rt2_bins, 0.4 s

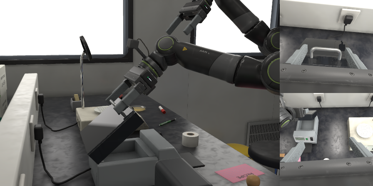R 627 86 417, 42 53 -73, 78 -63 -1, 110. L 677 422 220, 52 53 -67, 71 -71 -1, 92. Camera 262 1075 404, 45 -87 -20, -89 -46 1

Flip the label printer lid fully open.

0 128 128 128 128 128 128 0 113 112 140 128 127 128 43
